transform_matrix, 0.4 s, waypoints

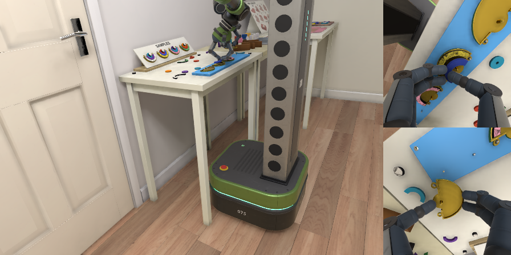R 255 -198 851, 3 0 -100, 39 92 1, 44, tips 0 -27 128, 12 34 133, -12 34 133. L 188 49 832, 8 0 -100, 87 49 7, 1, tips 0 10 130, 12 -9 130, -12 -8 130. Base. Camera -400 1168 1087, 53 -73 -44, -83 -55 -9
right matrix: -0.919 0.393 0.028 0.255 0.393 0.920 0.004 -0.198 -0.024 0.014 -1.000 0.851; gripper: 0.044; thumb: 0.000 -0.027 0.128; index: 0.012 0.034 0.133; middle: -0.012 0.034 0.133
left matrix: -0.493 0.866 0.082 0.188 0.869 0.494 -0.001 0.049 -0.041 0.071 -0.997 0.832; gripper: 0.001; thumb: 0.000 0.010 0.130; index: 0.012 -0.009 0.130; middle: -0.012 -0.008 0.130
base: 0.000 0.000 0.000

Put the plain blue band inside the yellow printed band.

right matrix: -0.829 -0.559 -0.001 0.222 -0.559 0.829 -0.001 -0.175 0.001 -0.001 -1.000 0.851; gripper: 0.029; thumb: 0.000 -0.017 0.124; index: 0.012 0.024 0.130; middle: -0.012 0.024 0.130
left matrix: -0.493 0.866 0.081 0.188 0.869 0.495 -0.002 0.049 -0.042 0.070 -0.997 0.832; gripper: 0.000; thumb: 0.000 0.000 0.124; index: 0.012 -0.002 0.126; middle: -0.012 -0.002 0.127
